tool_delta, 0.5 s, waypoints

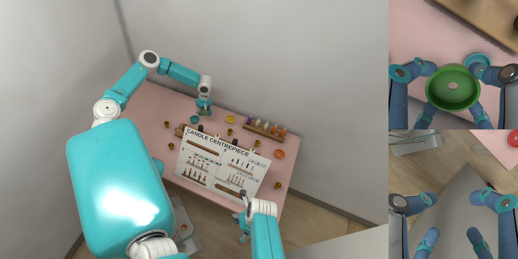R 183 861 149, -1 100 1, 86 1 -50, 51, tips 0 -32 124, 33 0 123, 0 32 123, -32 0 123. L 54 1048 802, 1 100 0, -65 0 -76, 52, tips 0 32 123, 33 0 123, 0 -33 123, -33 0 123. Base. Camera 1177, 0 84 54, 100 0 0

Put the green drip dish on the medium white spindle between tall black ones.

R500500500500500500499i500500500m500500500r501500500 L656575416500500500485t500484495i477500492m500524492r523500492 B500500500
